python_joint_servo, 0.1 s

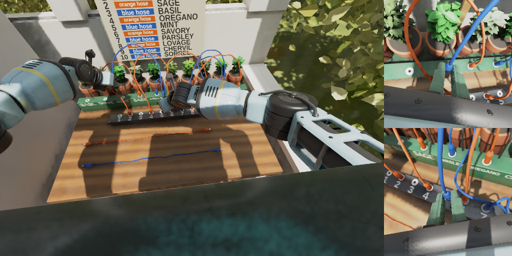R joints 81 8 -92 62 48 -38 40, 639 43 100, 58 38 -72, 54 -84 -1, 13. L joints 89 27 -92 46 86 -39 5, 737 261 152, 60 -20 -78, -28 -96 3, 13. Torso joints 503. Base. Camera 107 -10 620, 59 -7 -80, -12 -99 0
right.servo_j([1.414, 0.132, -1.612, 1.080, 0.832, -0.668, 0.695])
right.gripper.move(0.013)
left.servo_j([1.562, 0.471, -1.609, 0.809, 1.507, -0.673, 0.086])
left.gripper.move(0.013)
torso.move(0.503)
base.move(0.000, 0.000, 0.000)

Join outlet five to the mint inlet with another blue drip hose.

right.servo_j([1.382, 0.041, -1.611, 0.922, 0.835, -0.601, 0.661])
right.gripper.move(0.000)
left.servo_j([1.490, 0.440, -1.639, 0.753, 1.480, -0.498, 0.080])
left.gripper.move(0.000)
